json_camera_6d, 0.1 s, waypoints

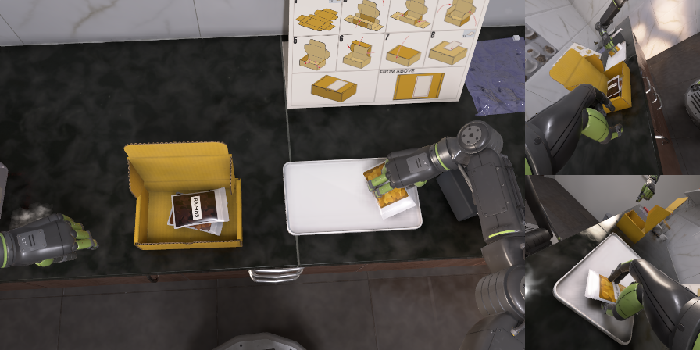R 288 32 1020, -12 34 93, -98 13 -18, 43, tips 15 20 124, 23 76 125, 7 81 125, -10 42 59, -21 41 53. L -347 145 873, 19 24 95, -91 41 7, 18, tips 15 -24 124, 15 -69 125, 7 -44 74, -10 -40 67, -22 -39 59. Base. Camera 1842, 1 -33 -94
{"right": {"position": [0.288, 0.032, 1.020], "rotation": [0.185, 0.929, -0.320, -0.975, 0.134, -0.176], "gripper": 0.043, "thumb": [0.015, 0.020, 0.124], "index": [0.023, 0.076, 0.125], "middle": [0.007, 0.081, 0.125], "ring": [-0.010, 0.042, 0.059], "little": [-0.021, 0.041, 0.053]}, "left": {"position": [-0.347, 0.145, 0.873], "rotation": [0.373, 0.880, -0.295, -0.909, 0.410, 0.075], "gripper": 0.018, "thumb": [0.015, -0.024, 0.124], "index": [0.015, -0.069, 0.125], "middle": [0.007, -0.044, 0.074], "ring": [-0.010, -0.040, 0.067], "little": [-0.022, -0.039, 0.059]}, "base": [0.000, 0.000, 0.000]}

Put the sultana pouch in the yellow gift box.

{"right": {"position": [0.289, 0.031, 1.020], "rotation": [0.184, 0.931, -0.316, -0.973, 0.128, -0.190], "gripper": 0.027, "thumb": [0.015, 0.027, 0.123], "index": [0.023, 0.071, 0.124], "middle": [0.007, 0.077, 0.124], "ring": [-0.010, 0.043, 0.058], "little": [-0.021, 0.041, 0.053]}, "left": {"position": [-0.347, 0.145, 0.873], "rotation": [0.373, 0.880, -0.295, -0.909, 0.411, 0.075], "gripper": 0.018, "thumb": [0.015, -0.023, 0.125], "index": [0.015, -0.069, 0.125], "middle": [0.006, -0.044, 0.074], "ring": [-0.010, -0.040, 0.066], "little": [-0.022, -0.039, 0.059]}, "base": [0.000, 0.000, 0.000]}
